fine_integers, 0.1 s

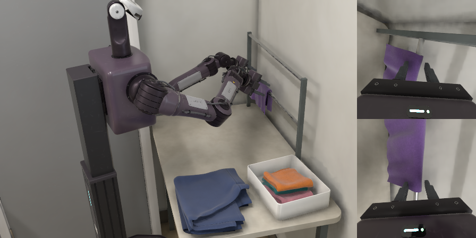R 754 64 230, 83 -1 -56, 56 0 83, 43. L 808 258 231, 83 -1 -56, 56 0 83, 43. Base. Camera -344 -1450 1081, 34 81 -47, 91 -42 -7
75401,6420,22986,16326,16272,8615,4329,80775,25813,23113,16297,16234,8647,4253,0,0,0

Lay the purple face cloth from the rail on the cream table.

76474,6415,22330,16312,16270,8634,4329,81775,25885,22357,16291,16229,8657,4253,-17,0,4
